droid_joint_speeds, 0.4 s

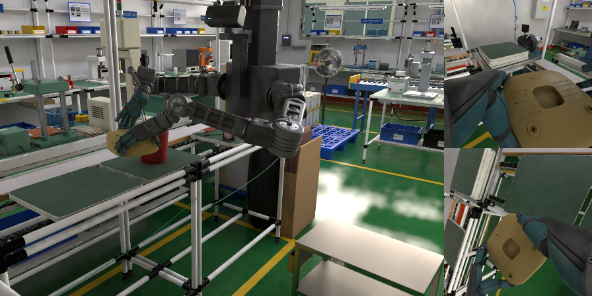R joints 85 45 -73 111 77 -63 149, 563 -19 1122, 21 92 -33, 50 -39 -77, 30, tips 55 104 74, 27 143 97, 4 154 101, -18 145 97. L joints 72 44 -66 104 63 -57 71, 604 62 1048, 0 -57 -82, -100 1 0, 96, tips 2 26 114, 20 -123 113, 4 -119 117, -12 -115 116. Torso joints 313. Base. Camera 1134 1262 1442, -57 -77 -30, -80 60 1

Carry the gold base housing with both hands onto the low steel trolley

[0.00, 0.00, 0.00, 0.00, 0.00, 0.00, 0.00, 0.84, 0.000, 0.000, 0.000, 0.000, 0.004, -0.003, 0.001, 0.000, 0.003, 0.000, 0.000, 0.000, 0.00, 0.00, 0.00, 0.00, 0.00, 0.00, 0.00, 0.00, 0.000, 0.000, 0.000, 0.000, 0.000, 0.000, 0.000, 0.000, 0.000, 0.000, 0.000, 0.000, 0.000, -0.072, -0.023, 0.193]
